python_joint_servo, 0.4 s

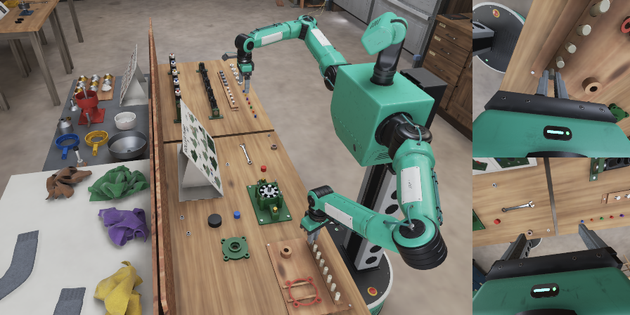R joints 0 102 4 115 103 -89 25, 436 -503 294, 0 0 -100, 0 -100 0, 110. L joints 91 62 -124 136 -116 67 11, 356 268 48, 0 0 -100, 93 37 0, 13. Torso joints 698. Base. Camera 818 1016 1083, -17 -76 -62, -98 22 1
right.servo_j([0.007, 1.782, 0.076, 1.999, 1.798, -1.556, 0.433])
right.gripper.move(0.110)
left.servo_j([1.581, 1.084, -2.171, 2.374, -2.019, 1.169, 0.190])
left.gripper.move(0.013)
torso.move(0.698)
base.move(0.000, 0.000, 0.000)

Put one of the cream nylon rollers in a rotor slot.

left.servo_j([1.614, 1.091, -2.148, 2.395, -1.973, 1.199, 0.184])
left.gripper.move(0.000)
